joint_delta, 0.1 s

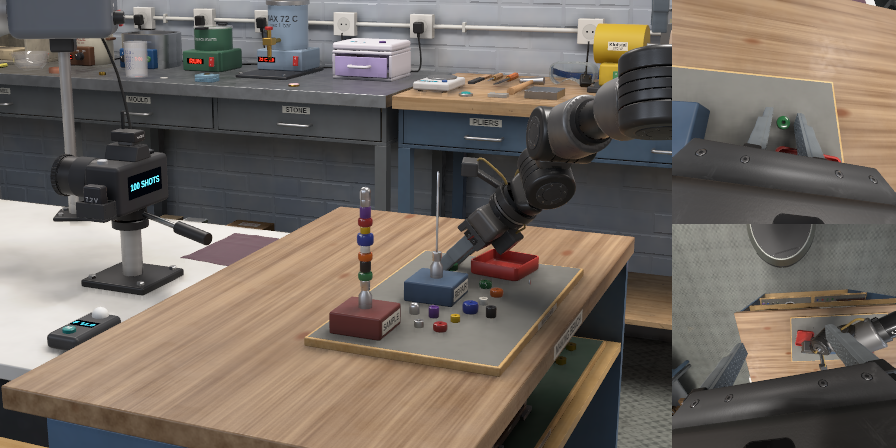R joints 161 1 -141 102 -26 60 -166, 449 -82 387, 0 0 -100, 0 100 0, 110. L joints 87 2 -113 67 -35 -27 -49, 731 -17 30, 67 -23 -71, -33 -95 0, 31. Torso joints 755. Camera 486 1609 517, 25 -94 -25, -97 -25 -1

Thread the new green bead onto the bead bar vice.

R500500500499500500500500 L500500500500500501500478
